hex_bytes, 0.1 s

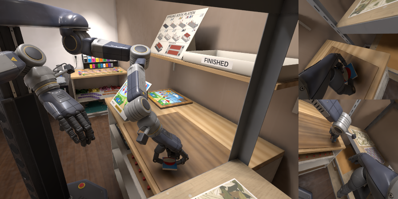R -219 275 393, 0 100 0, 91 0 -42, 96, tips 15 -12 123, 21 106 124, 4 106 125, -13 107 122, -28 104 102. L 77 428 423, 0 100 0, -100 0 9, 28, tips 17 -18 107, 16 -77 108, 7 -44 67, -9 -40 60, -21 -41 54. Base. Camera 458, 0 39 92, 100 -1 0

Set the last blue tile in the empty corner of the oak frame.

8008008008008008000008008008008008008008008008008008008008008008007647617F87FF7FF77FDCE8008008008008008008007F97F47FA7FA7F47FF7FB7F3800800800
